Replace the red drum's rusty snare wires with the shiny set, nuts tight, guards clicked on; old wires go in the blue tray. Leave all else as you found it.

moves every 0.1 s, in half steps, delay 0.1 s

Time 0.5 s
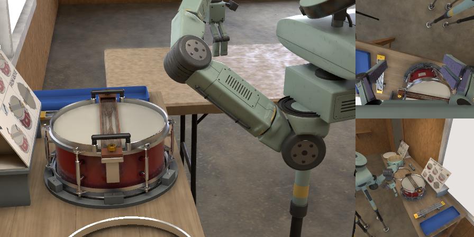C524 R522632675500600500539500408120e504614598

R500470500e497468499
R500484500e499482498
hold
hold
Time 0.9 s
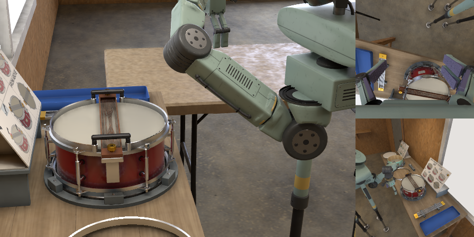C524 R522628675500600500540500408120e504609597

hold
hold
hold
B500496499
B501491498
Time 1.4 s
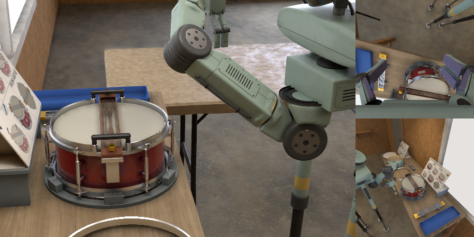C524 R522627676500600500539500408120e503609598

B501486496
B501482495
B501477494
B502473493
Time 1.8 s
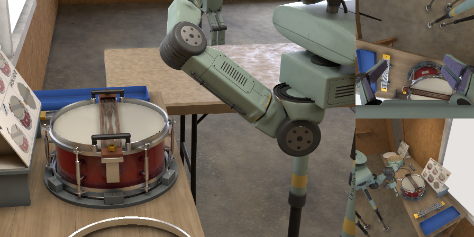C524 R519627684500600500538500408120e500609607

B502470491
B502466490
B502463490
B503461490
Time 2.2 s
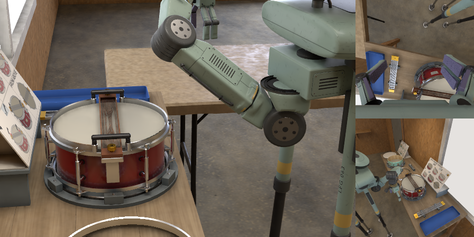C524 R514628703500600500535500406120e493609624

B503460489
B503459488
B502458488
B502458489
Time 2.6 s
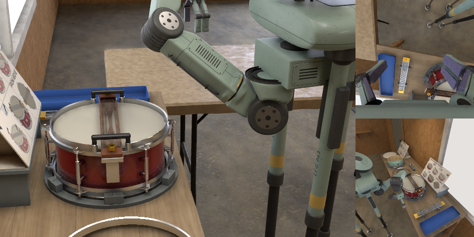C524 R510628721500600500532500405120e485609645

B503458489
B503460489
B502461489
B502463490
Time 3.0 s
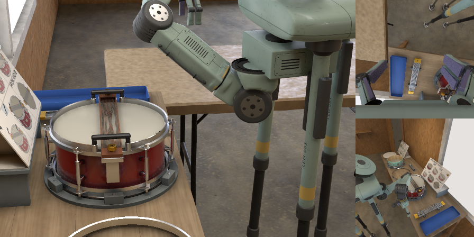C524 R505628741500600500529500404120e479609666

B502466491
B502470491
B502474492
B502477494
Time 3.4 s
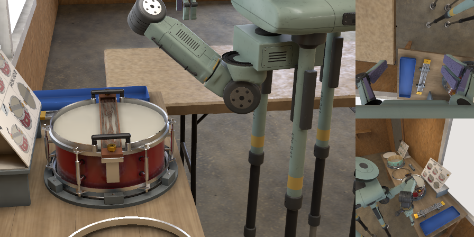C524 R503628756500600500526500404120e474609682

B501482495
B501487496
B500492498
hold
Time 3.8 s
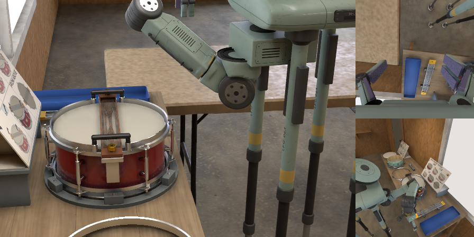C524 R502628763500600500525500403120e472609689

hold
hold
hold
hold
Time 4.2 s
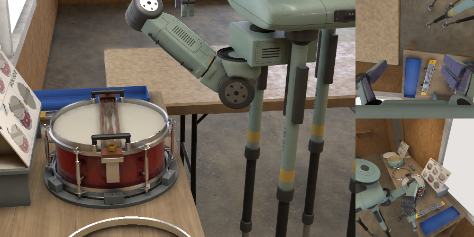C524 R502628763500600500525500403120e472609689

hold
R493504485500500500460
R483508468500500500460
R468512443500502500460e479514442
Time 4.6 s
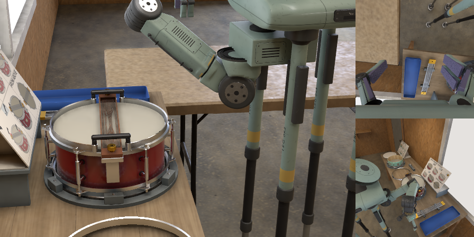C524 R500628760500600500525500403117e471610686

R460516425500504500460e477516419
R455518416500502500460e480518408
R452520413498502501460e487520403
R454520412497504499460e495520403
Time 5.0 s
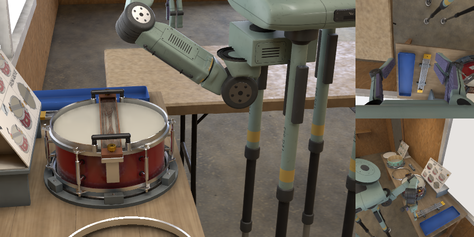C524 R489633740500600501523501403079e466615666

R454520412497504499460e501520403
R452518413498502501460e508520403
R452520413498502501461e516518402
R454520412e525518403
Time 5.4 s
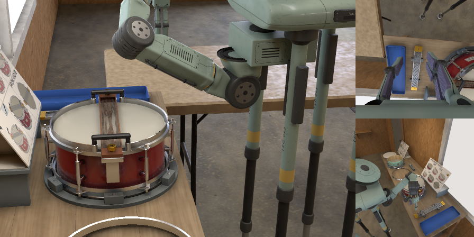C524 R480637722500600501521501402047e468619644

R455520414499502498500e530518408
R454520412e535520410
R454518412498504501500e542516417
R455518414e546514424
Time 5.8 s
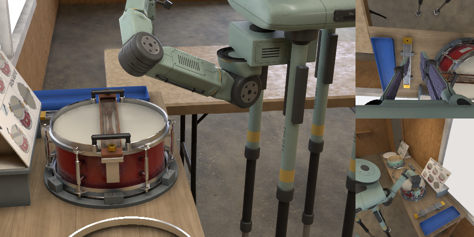C524 R469642701500600501518501402026e476624623

R453520415498502501500e548514429
R451520411498502501500e549516433
R454520412e558506439
R454520412500502500500e572488442
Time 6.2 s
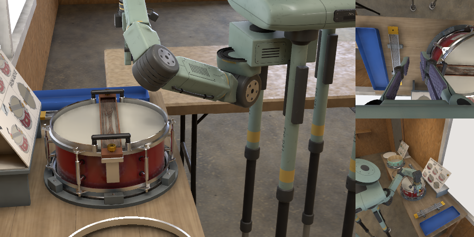C524 R458647681501600500517500401026e487627608

R452520413498504501500e580474450
R455520414e565484461
R456518420499502503500e540506470
R467514439501502502500e529504480
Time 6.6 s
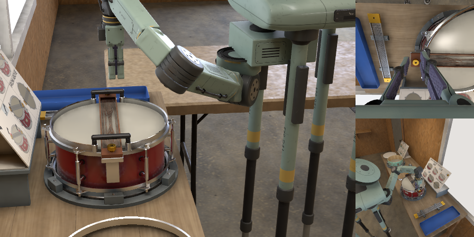C524 R448651663500600500515500401026e501625599

R479508461e528488491
R490502482e518484498
hold
hold
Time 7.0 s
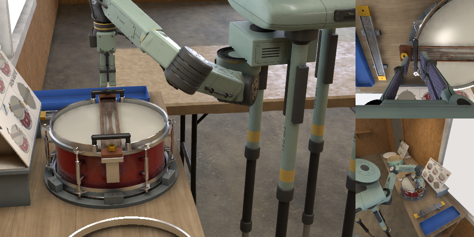C524 R447652659500600500514500401026e505623598

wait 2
R500506500
R499516498
R497526497
R497532497
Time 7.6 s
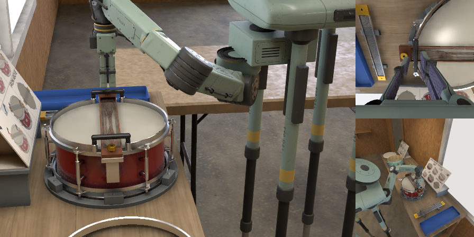C524 R446654659500600500514500401026e504625597

R499528498
R499518498
R500508500
hold
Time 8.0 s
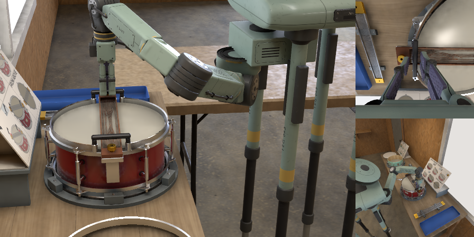C524 R446659658500600500514500401026e505627596

hold
R500500500500500500480
hold
hold
hold
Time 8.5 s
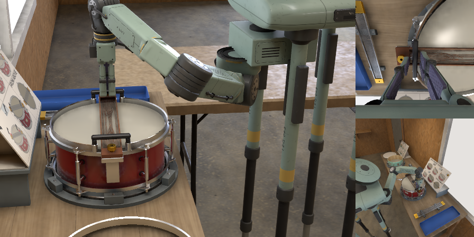C524 R446659659500600500514500401016e504627596

hold
hold
hold
hold
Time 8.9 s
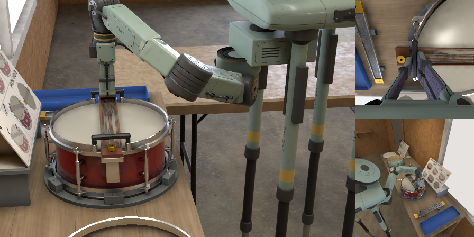C524 R446659659500600500514500401011e505627596

hold
hold
R500496500
R500490500
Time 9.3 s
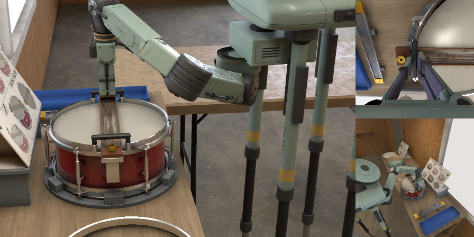C524 R446659658500600500514500401011e504627596

R500482500
R500476500
R500476500
R500480500
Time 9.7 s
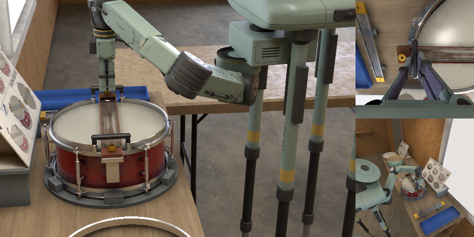C524 R446654659500600500514500401011e504625597

hold
hold
R500500500
hold
R501500497500498500500
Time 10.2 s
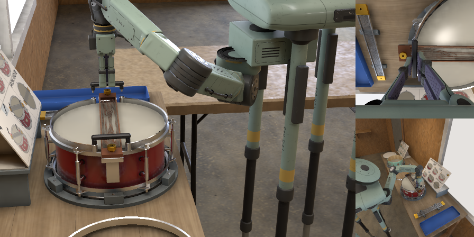C524 R446653659500600500514500401011e504624597

R508500491500488500500
R518500479500474500500
R532500464500454500500
R543500452500438500500e577480479
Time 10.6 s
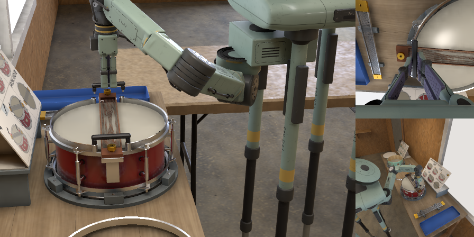C524 R449653655500600500529500404011e511623595

R547502446500430500500e589478481
R549502446499428498500e590482485
R551500445501426497500e592482491
R549500446500428500500e578502487
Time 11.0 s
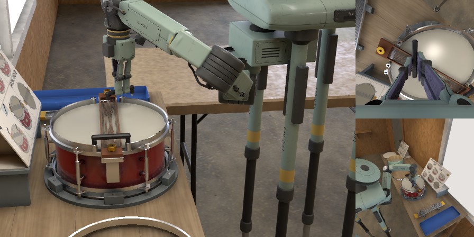C524 R460654643500600500574500433011e531619591

R549502446500428500500e569516486
R549502446499428498500e566516489
R549502446499428498500e570512494
R543506452499436498500e562512496
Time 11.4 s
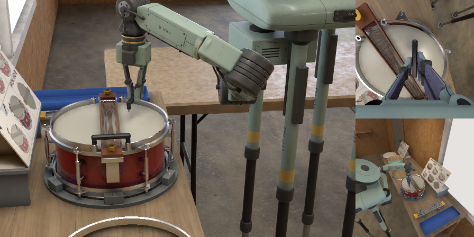C524 R472654630499600500599501489011e547622589

R530516465499454498500e548510499
R518526479500472500500
R508528491500488500500e523504501
R503526497e514496504
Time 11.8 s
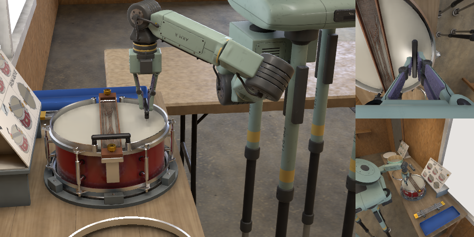C524 R477659624500600500599500514011e556624589

R500518500e508496504
R500508500500500500500
R500504500
hold
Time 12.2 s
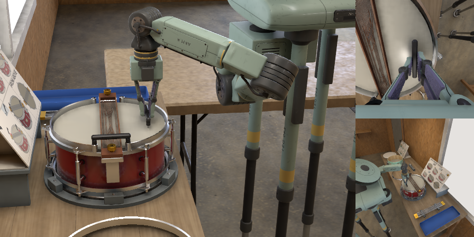C524 R477661624500600500599500514011e557624589

R500500500
hold
R500500500500500500517
hold
hold
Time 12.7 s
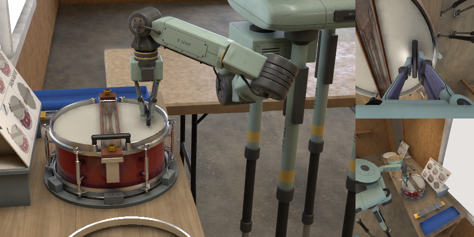C524 R477661624500600500599500514021e557624589

hold
hold
hold
R500498500
R500488500
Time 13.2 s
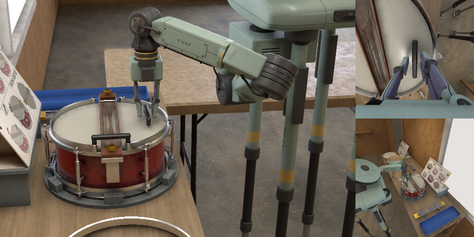C524 R477661624500600500599500514028e556624589

R499474498500498500500e491502497
R495464491500490500497e487498498
R489460478500478500500e487494500
R481472462500458500500e487500498
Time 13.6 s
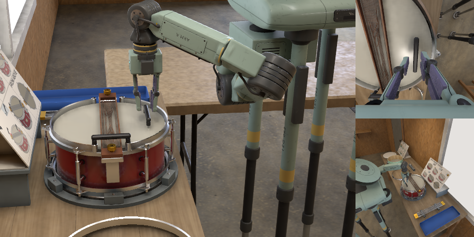C524 R476654622500600500597500523025e554623589

R473490446500440500500e486506496
R468500435500430500500e489502497
R467500433500428500500e489498499
R470500434498428501500e485498499
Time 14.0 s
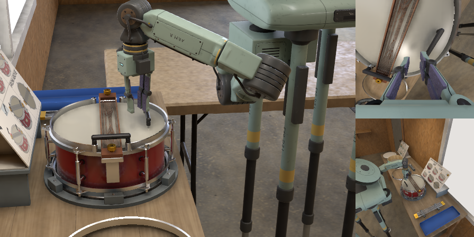C524 R469653609500600501575499566025e551624588

R469500432498426501500e483498499
R467500433498428501500e479498501
R465500434498428501500e477496501
R468500435498428501500e475496500
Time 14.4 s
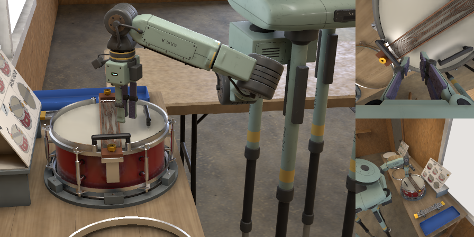C524 R461653592501600501522499598025e546623588

R469500439498432501500e476492504
R475500451498446501500e483490506
R483500468498464501500e489492504
R492500484498482501500
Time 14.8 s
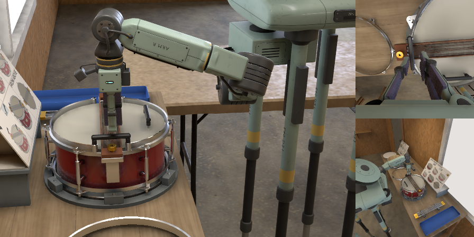C524 R457653583501600501486499599025e542622589

R498500494
hold
hold
hold
R500506500
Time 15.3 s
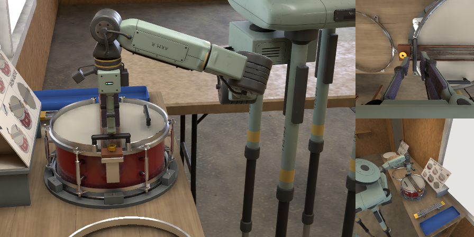C524 R457653583500600500486500599025e542622589

R500512500
R498522501
R498528501
R499524498
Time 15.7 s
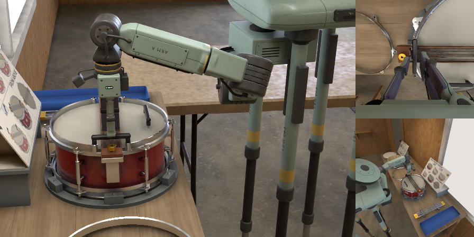C524 R457657583500600500486500599025e542623588

R500516500
R500506500
hold
R500500500501500502481
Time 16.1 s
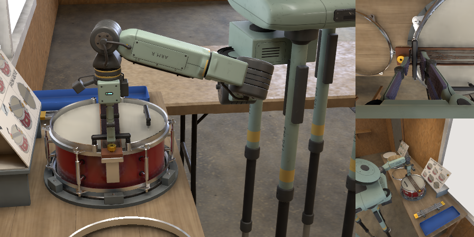C524 R457659583500600500486500599025e543624588

hold
hold
hold
hold
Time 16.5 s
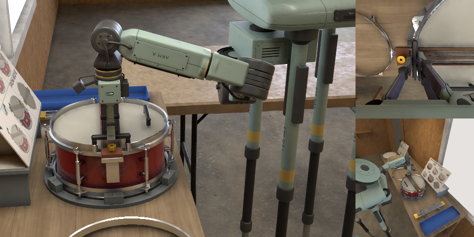C524 R457659583500600501486499599012e543625587

hold
hold
hold
hold
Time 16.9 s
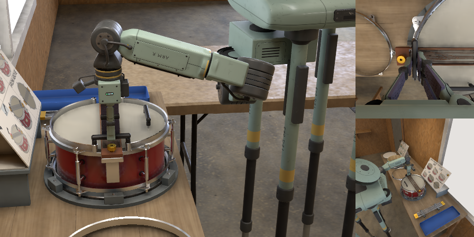C524 R457659583500600501486499599011e543625587

hold
hold
hold
R500496500
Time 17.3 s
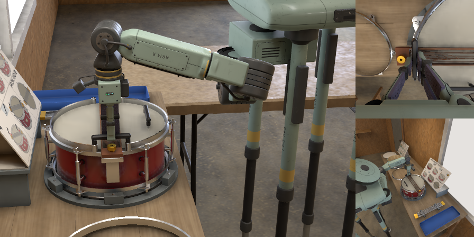C524 R457659583500600501486499599011e543625588

R500490500
R500478500
R500472500
R500476500
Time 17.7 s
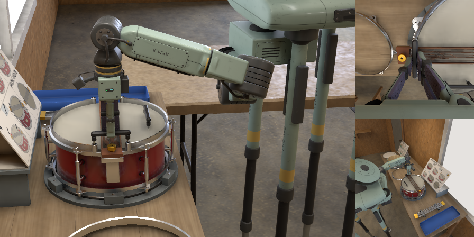C524 R457655583499600500486499599011e542623588

R500482500
hold
hold
R500500500
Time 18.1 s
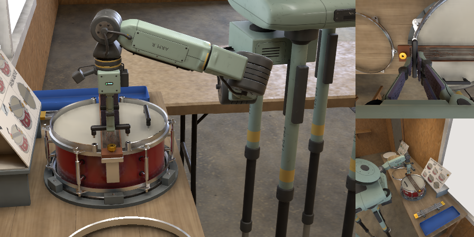C524 R457653583500600501486499599011e542622589

hold
R498500501500502500500
R492500509498512501500
R482500521498528501500
R468500536499548498500
R457502548499562498500
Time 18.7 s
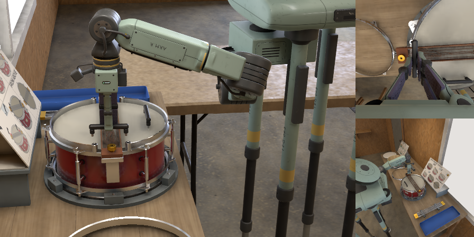C524 R454653586499600500501500600011e537623589

R451502554500570500500
R451502556501572502500
R451502554500572500500
R449502557500574500500
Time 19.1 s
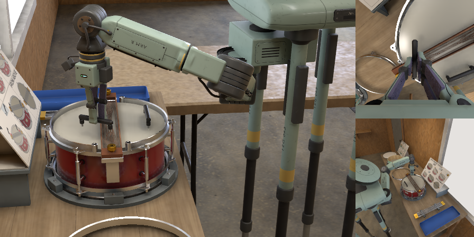C524 R442653599500600500558500581011e525625589

R451502554500572500500
R451502554501574502500
R451504554500572500500
R456506551500564500500e457490523
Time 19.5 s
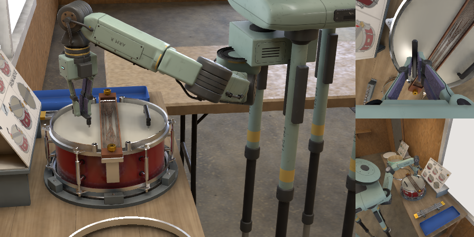C524 R432654610500600500590500544011e512628592

R470516535500546500500e478488516
R482524521501528502500
R491530509501514502500
R497528503
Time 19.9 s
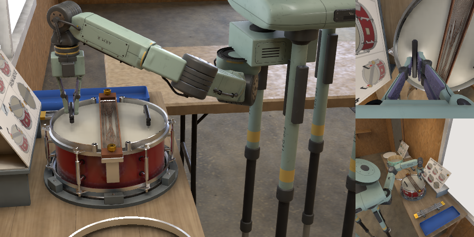C524 R426658617500600500599500514011e508628594

R502518499
R502508499
R500504500
hold
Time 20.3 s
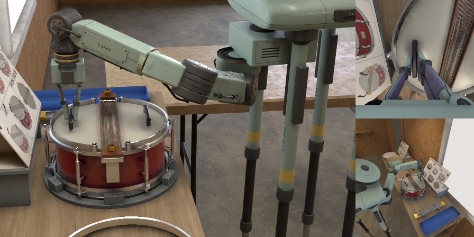C524 R426661617500600500599500514011e508629593

hold
R500502500500500500517
hold
hold
